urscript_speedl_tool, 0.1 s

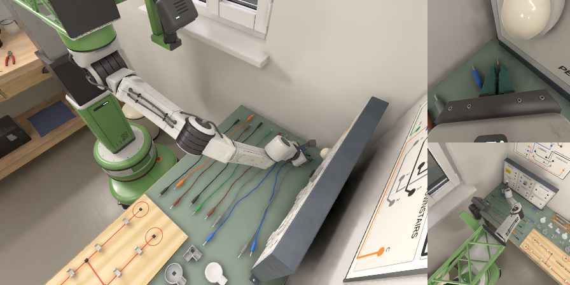R 395 812 491, 74 64 18, 24 0 -97, 10. Base. Camera 1691, -2 81 58, 100 2 0

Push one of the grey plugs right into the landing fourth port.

speedl(in_tool([0.028, -0.037, -0.060, 0.00, 0.00, 0.00]), a=5)
rq_move(255)
set_base([0.000, 0.000, 0.00])
